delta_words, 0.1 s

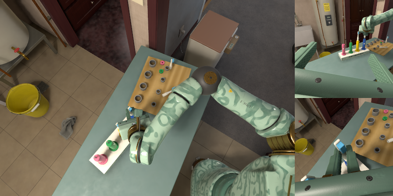R -86 717 220, -26 59 76, 95 4 30, 12. L 22 573 -332, -51 7 86, 84 28 47, 110. Base. Camera 1781, -3 93 36, 100 3 0

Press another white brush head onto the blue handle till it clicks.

R right 1 down 11 tipaway 0 close 12 L right 0 B500500500
